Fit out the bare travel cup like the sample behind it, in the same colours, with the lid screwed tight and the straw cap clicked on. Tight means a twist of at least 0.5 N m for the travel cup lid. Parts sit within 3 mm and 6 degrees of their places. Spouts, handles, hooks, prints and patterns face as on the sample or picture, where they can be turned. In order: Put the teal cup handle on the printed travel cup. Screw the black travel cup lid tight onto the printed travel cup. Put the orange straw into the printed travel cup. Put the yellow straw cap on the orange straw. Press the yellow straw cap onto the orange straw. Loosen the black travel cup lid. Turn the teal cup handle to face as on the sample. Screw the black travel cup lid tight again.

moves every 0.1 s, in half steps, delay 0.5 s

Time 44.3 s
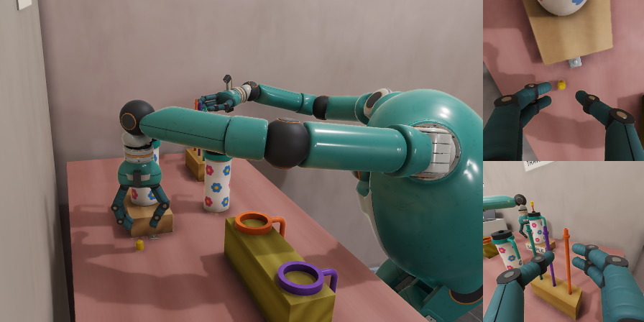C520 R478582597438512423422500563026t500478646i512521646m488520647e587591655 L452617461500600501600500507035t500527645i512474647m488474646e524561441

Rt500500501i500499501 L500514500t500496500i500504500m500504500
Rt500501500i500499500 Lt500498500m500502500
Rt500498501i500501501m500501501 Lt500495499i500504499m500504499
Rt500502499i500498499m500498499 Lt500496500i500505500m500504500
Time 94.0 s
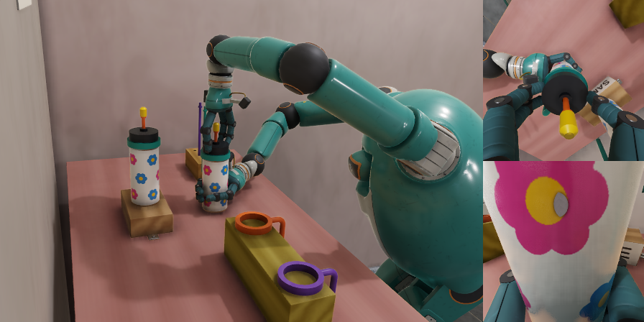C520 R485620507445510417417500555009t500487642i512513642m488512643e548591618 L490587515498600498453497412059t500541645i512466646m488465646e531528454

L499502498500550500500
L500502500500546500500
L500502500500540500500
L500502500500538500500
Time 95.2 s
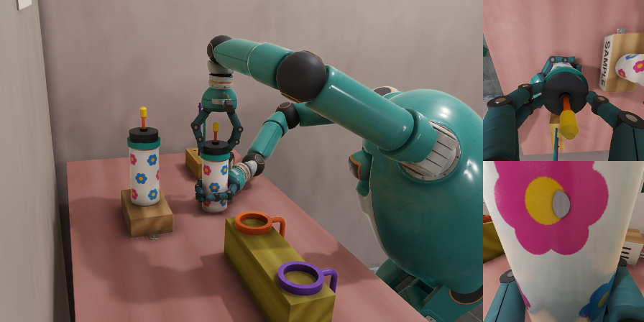C520 R484620507445509417417500556009t500487642i512513642m488512643e548591618 L490588515498600500403498476058t500541645i512466646m488465646e530532452

hold
hold
hold
Rt500517492i500496499m500491498
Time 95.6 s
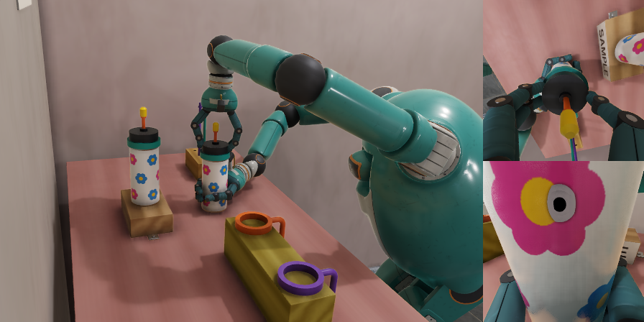C520 R484620508442510419419500558009t500487642i512513642m488512643e548590618 L490588515497600501400497494058t500541645i512466646m488466646e529533451

Rt500503499i500499500m500498500
Rt500499500i500501500m500501500
Rt500499500i500502500m500502500
Rt500499499i500504500m500503500
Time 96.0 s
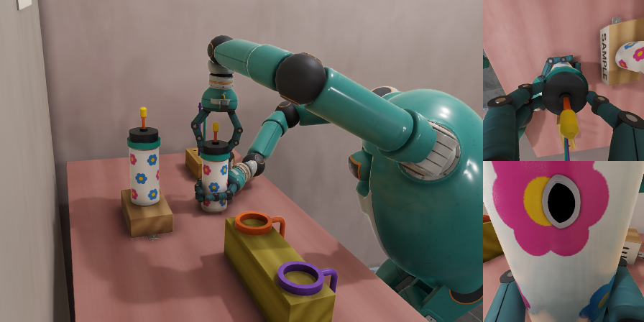C520 R484620507444510418418500557009t500487642i512514642m488512643e548590618 L490588515497600500401497487058t500541645i512466646m488466646e530533451

Rt500495500i500507501m500507501
Rt500482501i500520503m500520502
Rt500469501i500534503m500533502
Rt500466501i500536502m500534502
Rt500478501i500521501m500522501
Ri500508500
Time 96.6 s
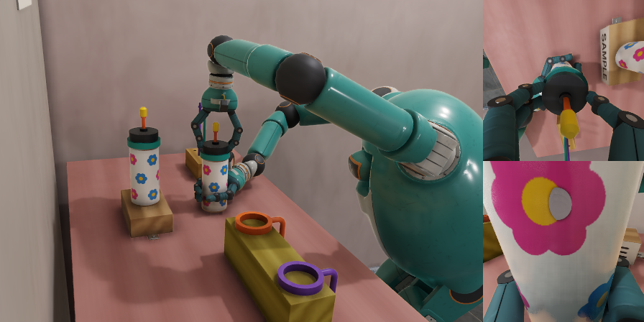C520 R484620507444510418418500557017t500482643i512517642m488515643e548591618 L490588515497600500401497487058t500541645i512466646m488466646e530533451

hold
hold
hold
L500500500500502500500
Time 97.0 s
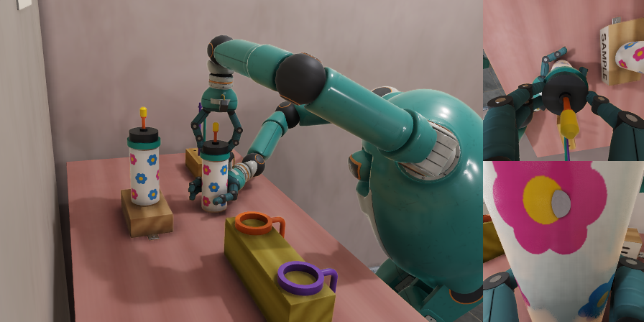C520 R484620507444510418417500556073t500455645i512546647m488544646e548591618 L490588515497600500401497487058t500541645i512466646m488466646e530533451

L500500500500506500500
L500500500500510500500
L500500500499512498500
L500500500499510498500
hold
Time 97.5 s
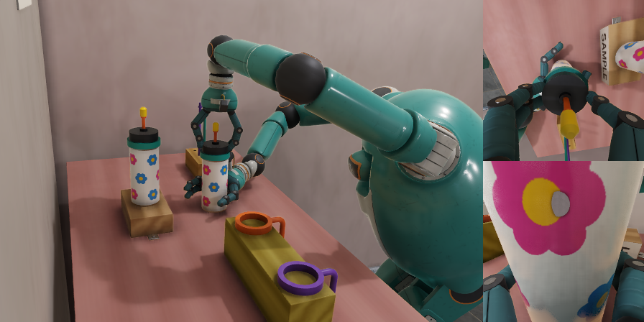C520 R484620507444509418417500556092t500445645i512554646m488554647e548591618 L490588515497600500401497488058t500541645i512466646m488466646e530533451

hold
Lt500470493i500525493m500525494
Lt500487498i500511498m500511498
Lt500501500i500499500m500499500
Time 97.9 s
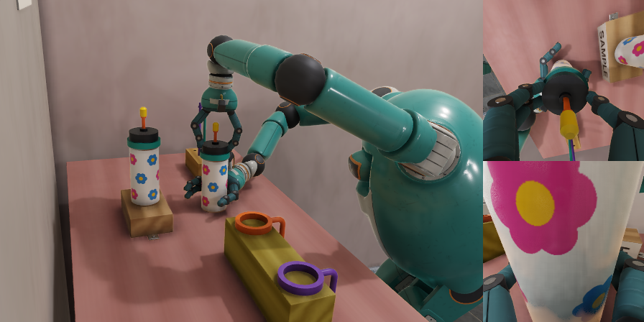C520 R484620507444509418417500556092t500445645i512554646m488554647e548591618 L490588515497600500400497495058t500541645i512466646m488466646e529533451

Lt500502500i500498500m500498500
Lt500502500i500497500m500497500
Lt500503500i500497500m500496500
Lt500508500i500488500m500489500
Lt500506500i500488500
Lt500502500i500492500m500493500
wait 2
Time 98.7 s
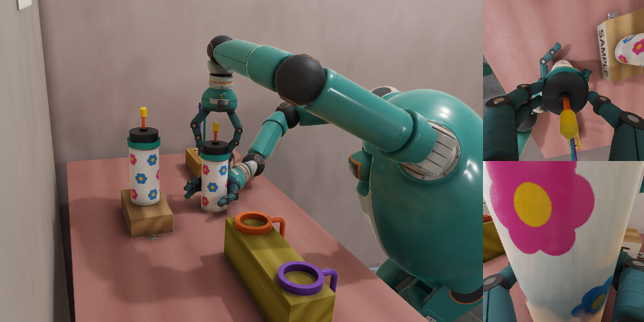C520 R484620507444509418417500556092t500445645i512554646m488554647e548591618 L490588515498600500400498496064t500544645i512464647m488463646e529533451

R510500513 L500484500
R523502533 L500462500
R536502555 L501434502
R547500570 L502414499
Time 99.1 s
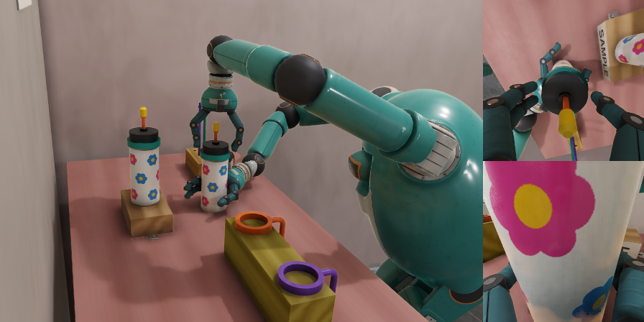C520 R484620507444509418417500556092t500445645i512554646m488554647e548591618 L490588515498600500400498496080t500550645i512453647m488453646e529533451

R555500581 L512398489
R560502585 L525398474t500501501i500498500m500498500
R558488586 L541410451t500502501i500497500m500497500
R554468579e575472570 L556430433t500502500e541466438
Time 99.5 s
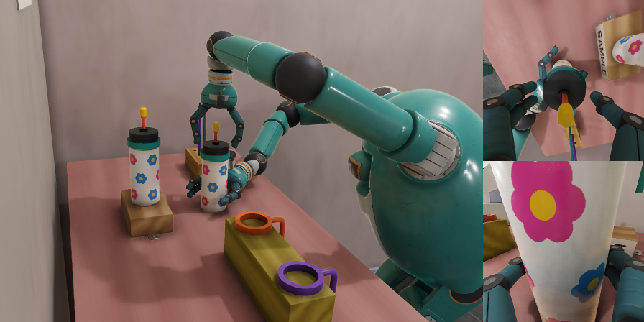C520 R487621511444510418417500556092t500445645i512554646m488554647e550591622 L490584515498600500400498496079t500549645i512453647m488453646e530532452

R549450569e570454562 L554452437t500501500
R544438560 L540466454
R532446548497500499500 L521482476
R523460535
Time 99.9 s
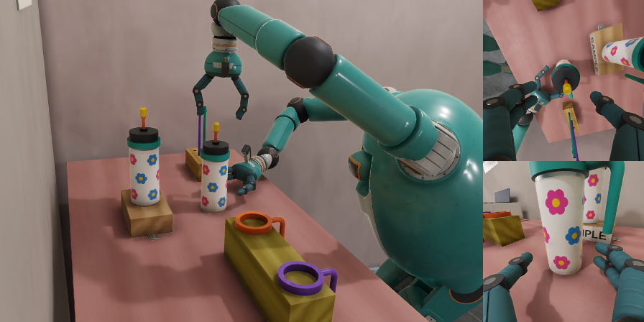C520 R498621528444510418418500557092t500445645i512554646m488554647e562590638 L492563513498600500400498496080t500549645i512452647m488453646e534524453

R512478516
R505492504 L499500498500502500500
L499500498
hold
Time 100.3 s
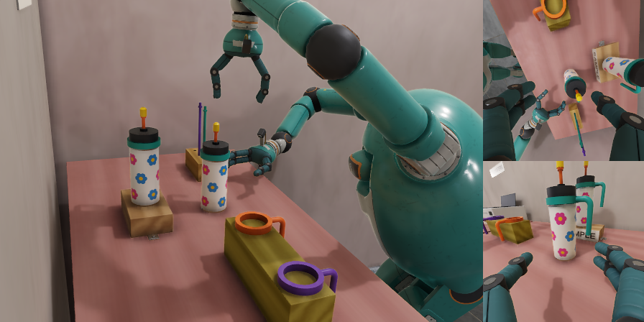C520 R509611544444510418417499556092t500445645i512554646m488554647e578581652 L503551500497600501400497496084t500551646i512450647m488450646e541519441

hold
hold
hold
hold
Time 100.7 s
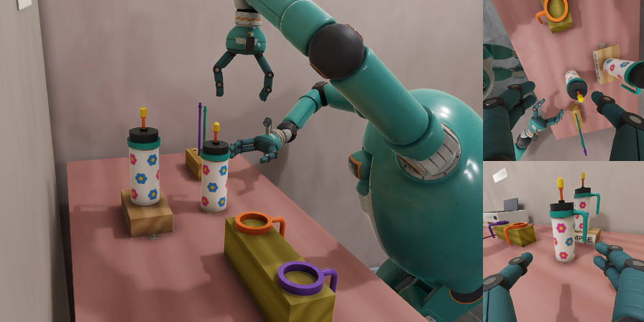C520 R513605549444509418417500556092t500445645i512554646m488554647e584578656 L504550499498600500400498496084t500551646i512450647m488450646e542519440

hold
hold
hold
hold
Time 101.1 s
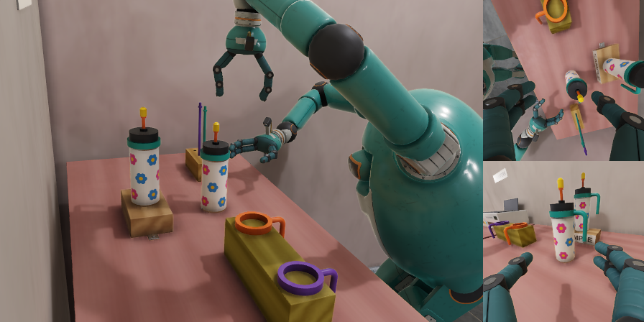C520 R513605549444509418417500556092t500445645i512554646m488554647e584578656 L504550499498600500400498497084t500551646i512450647m488450646e542519440

hold
hold
hold
hold
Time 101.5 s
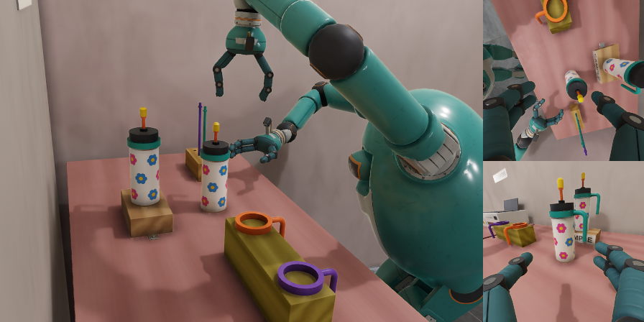C520 R513605549444509418417500556092t500445645i512554646m488554647e584578656 L504550499498600500400498497084t500551646i512450647m488450646e542519440

done
